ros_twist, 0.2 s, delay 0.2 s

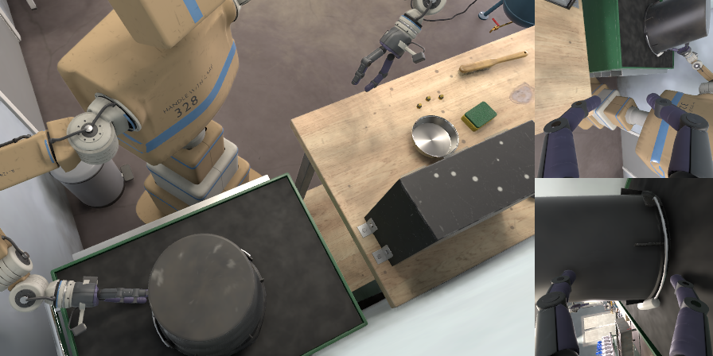R 266 -493 82, 82 51 -26, -22 -14 -97, 126, tips 0 -72 147, 0 71 147. L 448 224 236, -17 -73 -66, -39 -57 73, 60, tips 0 39 146, 0 -38 146. Camera 532 -463 1089, -16 36 -92, 85 53 5

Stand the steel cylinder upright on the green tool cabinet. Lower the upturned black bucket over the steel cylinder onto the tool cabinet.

right_twist: {linear: {x: -0.132, y: 0.001, z: 0.038}, angular: {x: 0.13, y: -0.17, z: 0.04}}
right_gripper: {position: 0.126}
right_thumb: {thumb_x: 0.000, thumb_y: 0.000, thumb_z: 0.000}
right_index: {index_x: 0.000, index_y: 0.000, index_z: 0.000}
left_twist: {linear: {x: 0.000, y: 0.000, z: 0.000}, angular: {x: 0.00, y: 0.00, z: 0.00}}
left_gripper: {position: 0.060}
left_thumb: {thumb_x: 0.000, thumb_y: 0.000, thumb_z: 0.000}
left_index: {index_x: 0.000, index_y: 0.000, index_z: 0.000}
